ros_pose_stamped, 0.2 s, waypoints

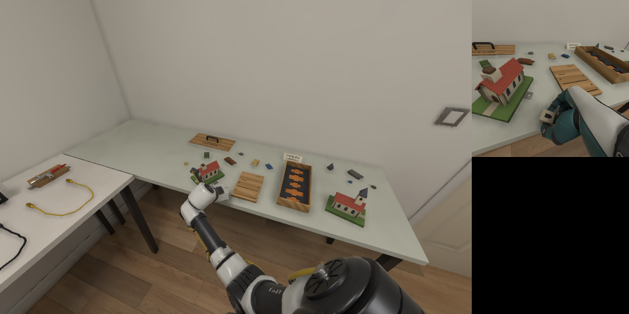R 559 -358 17, 50 -4 -87, -9 -100 -1, 15, tips 15 26 124, 15 67 125, 6 44 74, -10 40 66, -21 39 60. Base. Head -40 34. Camera 81 -60 649, 60 -53 -59, -64 -76 3
pose: {position: {x: 0.5591, y: -0.3577, z: 0.0172}, orientation: {x: 0.965, y: -0.043, z: 0.257, w: 0.008}}
gripper: {position: 0.0148}
thumb: {thumb_x: 0.0153, thumb_y: 0.0258, thumb_z: 0.1240}
index: {index_x: 0.0154, index_y: 0.0675, index_z: 0.1252}
middle: {middle_x: 0.0064, middle_y: 0.0436, middle_z: 0.0741}
ring: {ring_x: -0.0098, ring_y: 0.0400, ring_z: 0.0660}
little: {little_x: -0.0213, little_y: 0.0393, little_z: 0.0598}
base: {forward: 0.0000, left: 0.0000, turn_left: 0.000}
head: {pan: -0.701, tilt: 0.601}

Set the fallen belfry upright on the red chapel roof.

pose: {position: {x: 0.5591, y: -0.3577, z: 0.0171}, orientation: {x: 0.965, y: -0.043, z: 0.257, w: 0.007}}
gripper: {position: 0.0088}
thumb: {thumb_x: 0.0154, thumb_y: 0.0296, thumb_z: 0.1241}
index: {index_x: 0.0155, index_y: 0.0623, index_z: 0.1252}
middle: {middle_x: 0.0064, middle_y: 0.0436, middle_z: 0.0742}
little: {little_x: -0.0211, little_y: 0.0394, little_z: 0.0599}
base: {forward: 0.0000, left: -0.0001, turn_left: 0.000}
